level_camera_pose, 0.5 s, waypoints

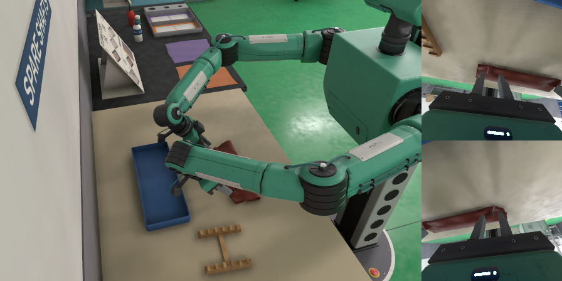R -6 805 916, 61 78 16, -23 -2 97, 30. L 47 802 727, 60 78 19, -32 2 95, 30. Base. Camera 847, 0 65 76, 100 0 0
R499701479561578516477498597030 L512701432560578519468502595030 B500500500

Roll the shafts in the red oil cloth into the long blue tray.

R504699480546589500525487596030 L518698433539589525428513568030
